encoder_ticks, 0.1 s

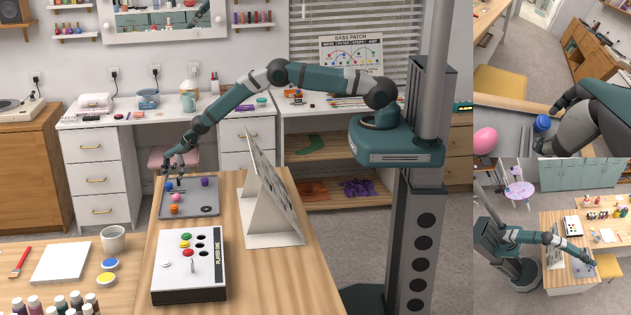R joints 6 72 58 13 17, 808 -57 75, 4 17 -98, 94 -33 -1, 28, tips 15 17 124, 15 77 125, 7 43 74. Torso joints 726. Base. Camera 365 1611 899, 11 -91 -41, -99 -9 -5
2118,2868,2706,2192,2236,28,15,17,124,15,77,125,7,43,74,726,0,0,2048

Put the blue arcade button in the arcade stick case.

2133,2885,2678,2195,2230,28,15,18,124,15,76,125,7,43,74,726,0,0,2048
